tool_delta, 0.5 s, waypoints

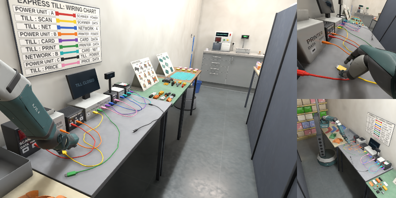R -347 521 681, -43 85 30, 58 0 82, 15, tips 15 26 124, 15 68 125, 6 43 74. Base. Camera 1343, 2 36 93, 100 -5 0

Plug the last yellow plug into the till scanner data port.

R510500483t500500500i499500500m500500500
